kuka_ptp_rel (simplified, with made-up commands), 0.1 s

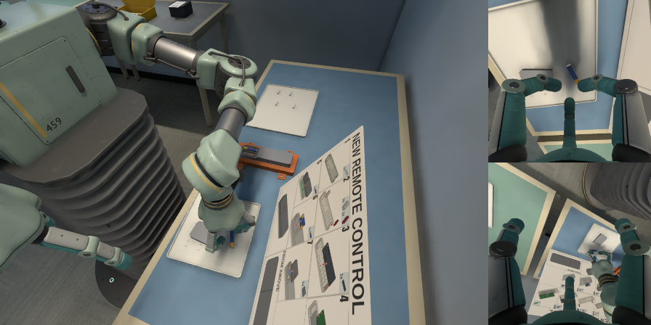R joints 101 54 -70 123 -123 142 109, 374 -256 292, 0 0 -100, 0 100 0, 142, tips 0 -82 147, 71 41 147, -71 41 147. L joints 76 7 -86 88 -140 112 71, 476 -38 51, -1 0 -100, 89 46 0, 28, tips 0 22 133, 19 -11 133, -19 -11 133. Torso joints 328. Base. Camera 647 -253 598, -30 59 -75, 92 39 -6

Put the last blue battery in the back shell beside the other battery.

L: PTP_REL {A1 -0.02, A2 -0.22, A3 -0.02, A4 -0.28, A5 0.00, A6 -0.06, A7 -0.03}
L: GRIP(28.3)
